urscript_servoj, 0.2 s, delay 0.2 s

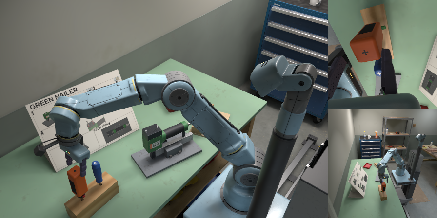R joints -32 36 21 71 -28 81 116, 480 439 243, -1 18 -98, 100 1 -1, 60. Torso joints 474. Base. Camera -189 726 1016, 52 -57 -64, -74 -67 0
servoj([-0.5598, 0.6218, 0.3621, 1.2309, -0.4848, 1.4095, 2.0255])
rq_move(41)
set_torso([0.474])
set_base([0.000, 0.000, 0.0000])

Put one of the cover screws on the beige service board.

servoj([-0.4180, 0.4609, 0.3628, 1.4987, -0.4300, 1.3191, 2.0770])
